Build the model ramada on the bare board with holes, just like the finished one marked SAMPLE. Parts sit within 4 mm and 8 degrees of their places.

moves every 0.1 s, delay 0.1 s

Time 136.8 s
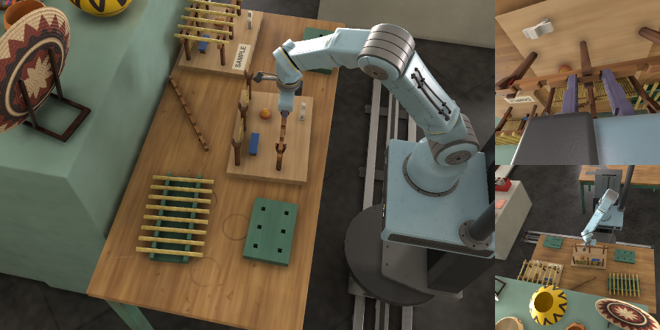C559 R531790480499600499488499401034e576689434

R487480502500485502500
R479486502499475503500
R474491503499469503500
R473493503500466504500
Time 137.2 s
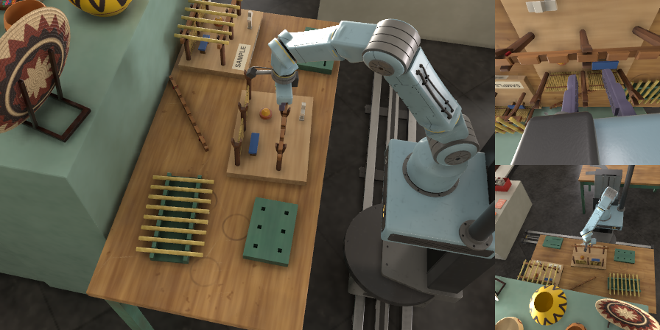C559 R525782480497600499510499400034e579687436

R472496503500466505500
R471497503500465505500
R471499503501465505500
R472499503502465505500
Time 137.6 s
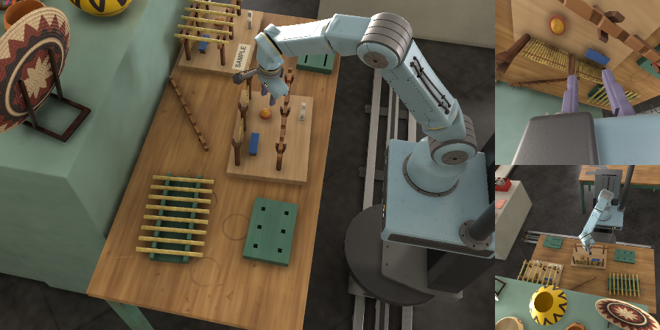C559 R513779482491600496558501418034e576689444

R472499503502465506500
R472499503502466506500
R472499503503466506500
R472499503504466506500
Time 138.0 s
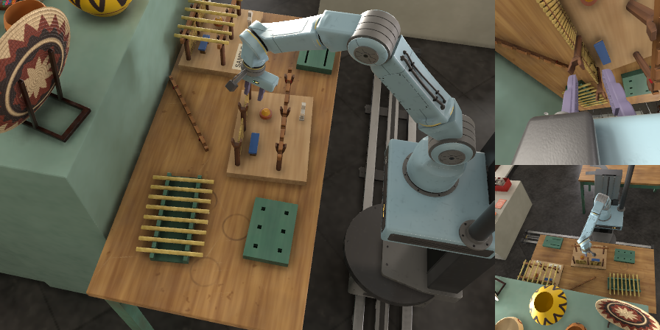C559 R501779483486599493591510459034e572694451

R472499503504466507500
R472500503504466507500
R472501503505466507500
R472502503506466507500
